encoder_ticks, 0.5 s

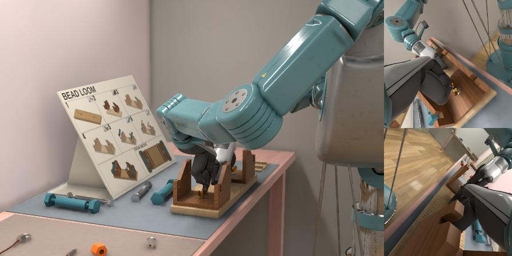R joints 35 20 -60 82 67 -56 -52, 385 -7 13, 1 5 -100, -1 100 5, 7, tips 17 31 103, 18 63 105, 6 43 73. L joints 38 31 -55 88 78 -67 -62, 397 100 48, 0 0 -100, 13 99 0, 0, tips 22 -44 81, 17 -50 125, 6 -44 74. Torso joints 394. Base. Camera -91 1437 471, 36 -92 -19, -93 -36 0
2451,2275,1369,2986,2811,1409,1459,7,17,31,103,18,63,105,6,43,73,2485,2405,1418,3048,2931,1291,1344,0,22,-44,81,17,-50,125,6,-44,74,394,0,0,2048

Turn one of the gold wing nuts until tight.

2446,2270,1367,2968,2815,1415,1443,11,17,29,106,17,66,108,6,43,73,2462,2440,1424,3090,2935,1296,1348,0,21,-44,81,16,-51,126,6,-44,74,393,0,0,2048
